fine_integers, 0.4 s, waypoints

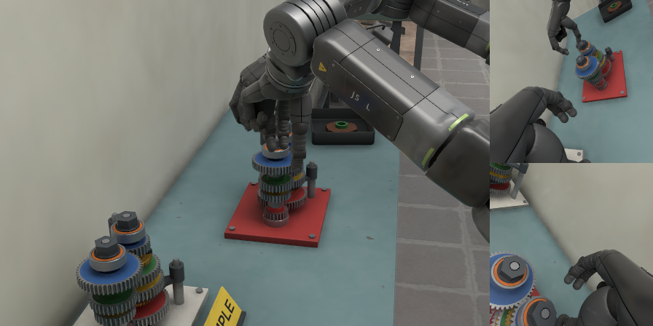R 560 -3 1003, 0 0 -100, 91 42 0, 40, tips 11 21 124, 24 77 126, 7 77 125, -10 41 66, -21 39 60. L 463 303 1080, -1 0 -100, -49 87 0, 60, tips 15 -9 124, 24 -84 126, 6 -85 126, -10 -40 66, -22 -39 60. Base. Camera 325 1105 1435, 22 -88 -42, -97 -23 -2
55986,-338,100269,-16855,-26466,-31,4025,1077,2136,12376,2420,7651,12553,661,7671,12484,-998,4052,6619,-2147,3926,5991,46274,30326,107970,7971,-30311,-34,6016,1539,-943,12423,2395,-8447,12550,597,-8473,12578,-985,-4043,6594,-2154,-3860,5961,0,0,0

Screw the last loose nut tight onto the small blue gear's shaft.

52212,495,100295,-16844,-26487,12,4418,1477,1736,12476,2401,7582,12549,665,7678,12482,-1001,4054,6559,-2132,3855,5950,46234,30513,107929,7974,-30308,-17,6056,1576,-933,12402,2392,-8465,12551,602,-8491,12581,-988,-4052,6604,-2131,-3855,5962,1,13,2
